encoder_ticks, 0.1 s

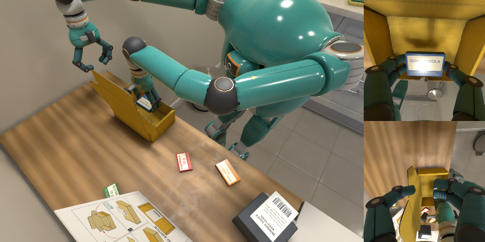R joints 103 66 -59 77 -83 105 20, 567 -275 225, -3 6 -100, -96 -29 1, 32, tips 0 -25 129, 12 24 131, -12 24 131. L joints 109 9 -70 64 -95 92 5, 463 -156 84, -1 1 -100, 29 -96 -1, 70, tips 0 45 145, 12 -42 147, -12 -42 147. Torso joints 427. Base. Camera 645 347 655, -34 -49 -80, -83 56 1
3219,2799,1379,2929,1107,3238,2275,32,0,-25,129,12,24,131,-12,24,131,3289,2145,1248,2782,963,3096,2103,70,0,45,145,12,-42,147,-12,-42,147,427,0,0,2048

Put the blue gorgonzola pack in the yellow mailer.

3218,2800,1380,2930,1107,3237,2275,32,0,-25,129,12,24,131,-12,23,130,3251,2133,1219,2767,933,3050,2094,55,0,32,144,12,-31,145,-12,-30,145,427,0,0,2048
